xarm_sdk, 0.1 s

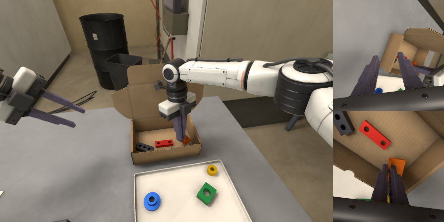R 539 -139 70, -17 -9 -98, 50 -87 -1, 5. L 562 198 207, 25 -56 -79, 49 -63 60, 40. Base. Head -10 40. Camera 154 -15 534, 76 -13 -64, -17 -98 0
right.set_servo_cartesian([539.1, -138.9, 69.6, -179.6, 10.8, 29.8])
right.set_gripper_position(33)
left.set_servo_cartesian([561.7, 198.5, 207.1, 142.5, 6.8, 32.5])
left.set_gripper_position(268)
base.move(0.0, 0.0, 0.0)
head.move(-10.0, 39.9)

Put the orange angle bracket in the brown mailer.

right.set_servo_cartesian([538.9, -138.9, 33.7, -180.0, 10.3, 29.9])
right.set_gripper_position(0)
left.set_servo_cartesian([561.6, 198.6, 207.3, 142.5, 6.8, 32.5])
head.move(-9.9, 39.8)
